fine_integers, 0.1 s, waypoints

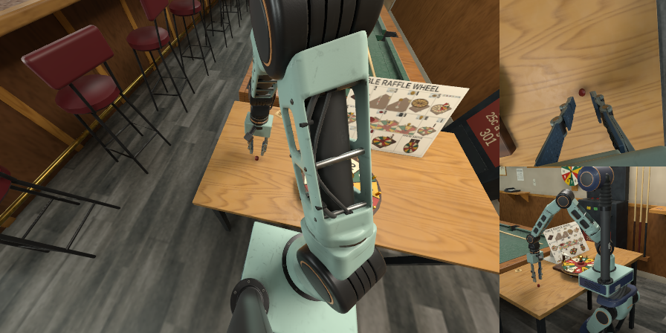R 423 224 69, 0 0 -100, -3 100 0, 37. Base. Camera -14 151 660, 50 12 -86, 24 -97 0
42318,22405,6860,-549,31392,3,3709,0,0,0

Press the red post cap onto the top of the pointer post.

42338,22387,6888,-486,31452,-117,3709,-2,50,0
